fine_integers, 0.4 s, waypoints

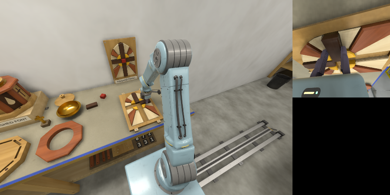R 502 -50 886, 0 0 -100, -100 0 0, 34. Base. Head -22 45. Camera 15 154 1456, 66 -27 -71, -38 -92 0
50212,-4951,88624,-22181,22170,19,3358,0,0,0,-3909,7828

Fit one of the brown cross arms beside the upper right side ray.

50241,-5124,88025,-22185,22160,6,0,0,-9,0,-3905,7828
